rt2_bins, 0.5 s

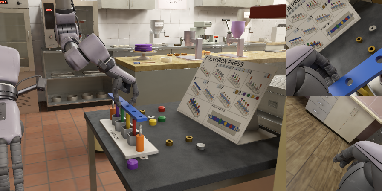R 620 59 124, 0 0 -100, 100 0 0, 96, tips 15 -12 123, 26 105 124, 5 106 125, -16 106 122, -40 102 103. L 257 397 128, -1 0 -100, 0 -100 0, 27, tips 15 -25 124, 22 -67 125, 5 -67 125, -12 -43 55, -28 -39 51. Base. Camera 1143 117 397, -90 35 -25, 37 93 0

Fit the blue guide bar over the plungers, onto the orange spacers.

0 128 128 128 128 128 128 0 128 128 128 128 128 128 128 128 128 128 128 128 128 128 128 128 128 119 129 130 128 222 128 128 128 128 128 128 128 128 128 128 128 128 128 128 128 128 128 128
